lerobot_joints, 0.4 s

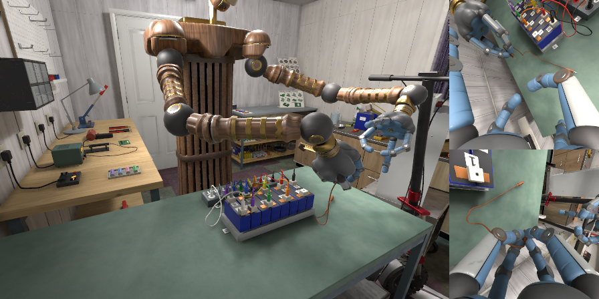R joints 16 63 -71 67 94 -68 -11, 785 151 199, -7 70 -71, 66 57 50, 7, tips 0 -13 179, 15 0 180, 0 14 179, -12 0 179. L joints 60 70 -79 77 111 -80 16, 765 331 257, 8 -70 -71, -100 -8 -3, 24, tips 0 22 163, 146 0 157, 0 -22 163, -139 0 164. Torso joints 438. Base. Camera 1189 -501 529, -84 42 -33, 45 90 1
{"right_j1.pos": 16.0, "right_j2.pos": 63.1, "right_j3.pos": -70.6, "right_j4.pos": 67.1, "right_j5.pos": 93.9, "right_j6.pos": -67.7, "right_j7.pos": -11.3, "right_grip.pos": 3, "right_thumb_x.pos": 0.0, "right_thumb_y.pos": -12.5, "right_thumb_z.pos": 178.6, "right_index_x.pos": 14.6, "right_index_y.pos": 0.0, "right_index_z.pos": 179.7, "right_middle_x.pos": -0.1, "right_middle_y.pos": 13.7, "right_middle_z.pos": 179.1, "right_ring_x.pos": -11.8, "right_ring_y.pos": -0.5, "right_ring_z.pos": 179.2, "left_j1.pos": 60.1, "left_j2.pos": 70.5, "left_j3.pos": -78.6, "left_j4.pos": 77.0, "left_j5.pos": 110.6, "left_j6.pos": -80.2, "left_j7.pos": 15.9, "left_grip.pos": 12, "left_thumb_x.pos": 0.0, "left_thumb_y.pos": 22.0, "left_thumb_z.pos": 163.0, "left_index_x.pos": 146.1, "left_index_y.pos": 0.0, "left_index_z.pos": 156.9, "left_middle_x.pos": -0.2, "left_middle_y.pos": -21.8, "left_middle_z.pos": 163.0, "left_ring_x.pos": -139.1, "left_ring_y.pos": -0.2, "left_ring_z.pos": 163.5, "t1.pos": 437.8, "forward.pos": 0.0, "left.pos": 0.0, "turn_left.pos": 0.0}

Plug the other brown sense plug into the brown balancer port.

{"right_j1.pos": 16.0, "right_j2.pos": 63.1, "right_j3.pos": -70.6, "right_j4.pos": 67.1, "right_j5.pos": 93.9, "right_j6.pos": -67.7, "right_j7.pos": -11.3, "right_grip.pos": 0, "right_thumb_x.pos": 0.0, "right_thumb_y.pos": 0.8, "right_thumb_z.pos": 170.5, "right_index_x.pos": -7.4, "right_index_y.pos": -0.9, "right_index_z.pos": 165.7, "right_middle_x.pos": -0.9, "right_middle_y.pos": -7.4, "right_middle_z.pos": 166.0, "right_ring_x.pos": 8.7, "right_ring_y.pos": 0.6, "right_ring_z.pos": 166.0, "left_j1.pos": 62.1, "left_j2.pos": 71.0, "left_j3.pos": -78.6, "left_j4.pos": 81.6, "left_j5.pos": 104.8, "left_j6.pos": -82.9, "left_j7.pos": -3.9, "left_grip.pos": 12, "left_thumb_x.pos": 0.0, "left_thumb_y.pos": 22.2, "left_thumb_z.pos": 162.9, "left_index_x.pos": 146.3, "left_index_y.pos": 0.0, "left_index_z.pos": 157.9, "left_middle_x.pos": -0.3, "left_middle_y.pos": -22.3, "left_middle_z.pos": 163.0, "left_ring_x.pos": -141.8, "left_ring_y.pos": -0.2, "left_ring_z.pos": 160.8, "t1.pos": 437.5, "forward.pos": -0.1, "left.pos": 0.0, "turn_left.pos": 0.0}
